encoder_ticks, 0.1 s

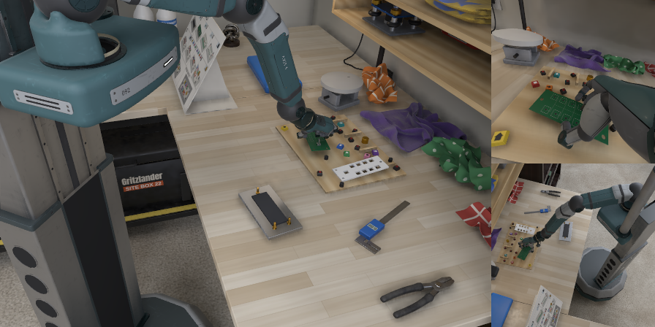R joints -61 96 60 -22 43, 351 603 27, -23 42 -88, 88 48 0, 32, tips 16 14 110, 16 79 109, 6 44 67. Torso joints 860. Base. Camera 567 -543 761, -29 75 -59, 93 37 2
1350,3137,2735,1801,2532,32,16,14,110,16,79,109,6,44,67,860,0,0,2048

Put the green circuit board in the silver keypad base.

1352,3065,2848,1761,2531,18,17,36,103,19,59,102,6,44,64,860,0,0,2048
